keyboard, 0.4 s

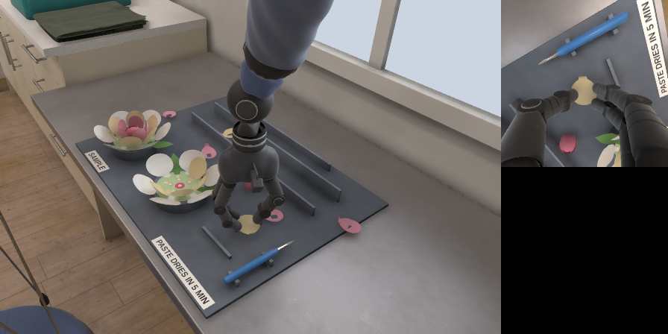R 10 576 608, 1 100 1, -99 1 -13, 23, tips 0 -22 176, 15 23 178, -15 23 178. Base. Camera 634, 2 60 80, 100 -3 0

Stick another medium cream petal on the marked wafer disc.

> a4 f18 x3
